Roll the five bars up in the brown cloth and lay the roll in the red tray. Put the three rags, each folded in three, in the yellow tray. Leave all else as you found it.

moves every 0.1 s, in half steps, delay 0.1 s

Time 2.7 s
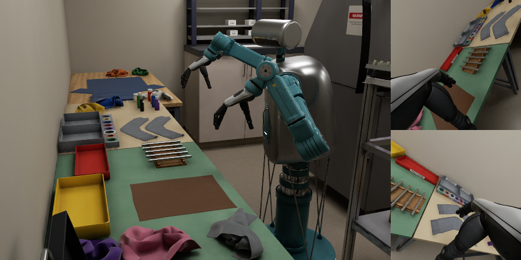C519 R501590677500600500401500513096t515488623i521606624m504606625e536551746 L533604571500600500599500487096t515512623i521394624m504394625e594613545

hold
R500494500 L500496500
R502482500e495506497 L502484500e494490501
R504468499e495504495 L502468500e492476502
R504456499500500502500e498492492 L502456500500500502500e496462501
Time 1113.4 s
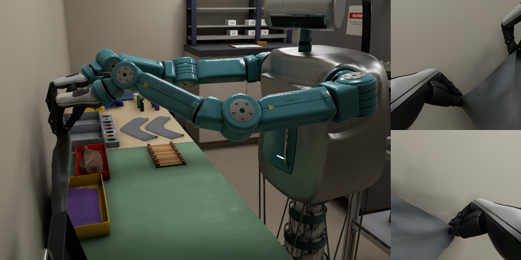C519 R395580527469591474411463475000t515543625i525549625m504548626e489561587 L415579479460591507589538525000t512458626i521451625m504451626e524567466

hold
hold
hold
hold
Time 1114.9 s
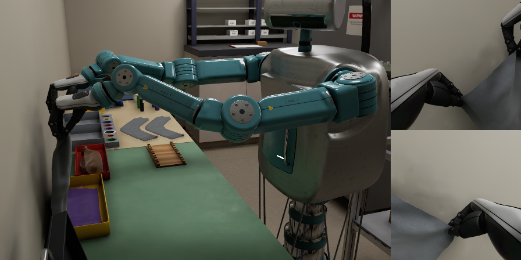C519 R395581526469592474411463475000t515543625i525549625m504548626e489562587 L415581479460591507589538525000t512458626i521451625m504451626e524569466

R505520503 L502520500
R507518502 L504520501
R511518502 L507518502
R515516503e500512527 L509518502
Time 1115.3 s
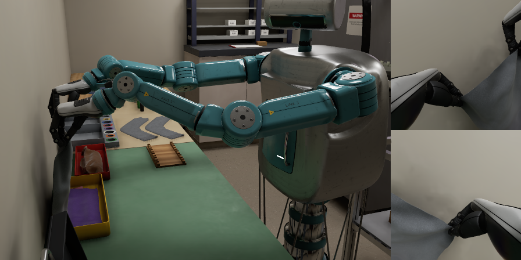C519 R396585527469591474411463475000t515543625i525549625m504548626e489565589 L415586479459591507589538525000t512458626i521451625m504451626e525572465

R517514504 L509516502
R518514506 L509514504
R518514506 L511512504
R518512506 L511512502
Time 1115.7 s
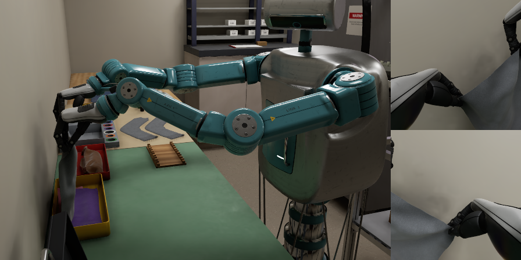C519 R400589528469591474411463475000t515543625i525549625m504548626e489568595 L417589480459591507589538525000t512458626i521451625m504451626e526576464

R519510504 L511512502
R520510506 L511510504
R520510506 L513510503
R518510506 L513510501
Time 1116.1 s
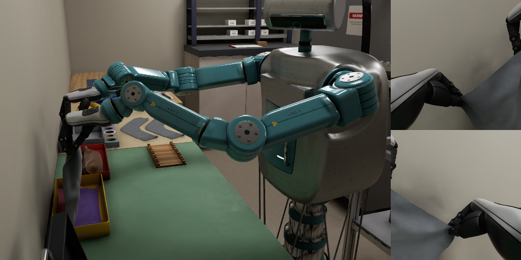C519 R404591529469591474411463475000t515543625i525549625m504548626e490571600 L419591480459591507589538525000t512458626i521451625m504451626e527580462

R517510504 L511510502
R515508505 L509510502
R511506504 L507506502
R504504501 L504502501
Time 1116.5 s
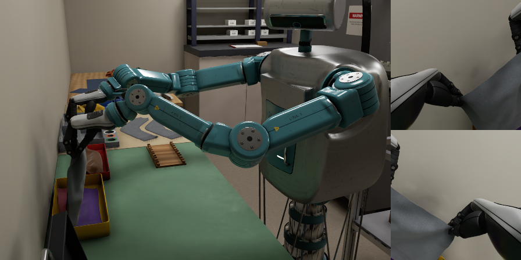C519 R407593530469591474411463475000t515543625i525549625m504548626e490573604 L422594480459591507589538525000t512458626i521451625m504451626e529583461

L502502500e502496493
R500500500
hold
hold
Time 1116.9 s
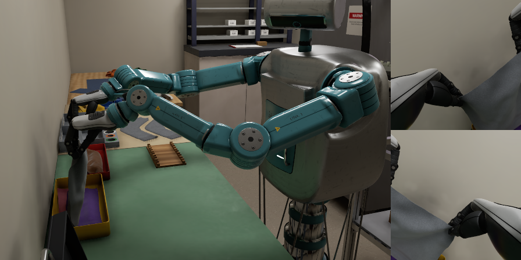C519 R408594530469591474411463475000t515543625i525549625m504548626e491574604 L422594481459591507589538525000t512458626i521451625m504451626e529583460

hold
hold
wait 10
R502500501 L502500500
R502502501 L504502501
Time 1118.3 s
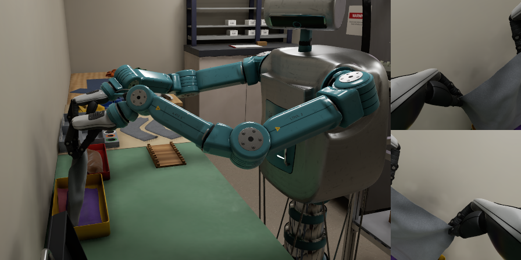C519 R408594530469591474411463475000t515543625i525549625m504548626e491574604 L422594481460591507589538525000t512458626i521451625m504451626e529583460

R505504505 L509504504
R510508506 L513504509
R512510507 L517506510
R514510507 L517508510
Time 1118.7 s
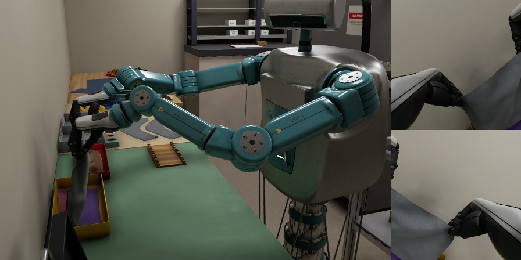C519 R410595531469591474411463475000t515543625i525549625m504548626e491575606 L424595482459591507589538525000t512458626i521451625m504451626e530584459

R512512507 L516512508
R512512507 L516512508
R514514507 L516514506
R514514507 L514516505
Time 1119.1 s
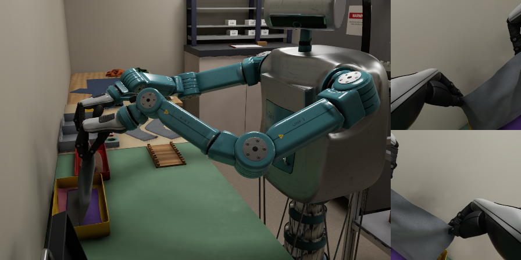C519 R412597533469591474411463475000t515543625i525549625m504548626e492577609 L428597484459591507589538525000t512458626i521451625m504451626e532588458

R512514505 L512516505
R511514504 L510514506
R509510502 L507510502
R505504503 L504506501
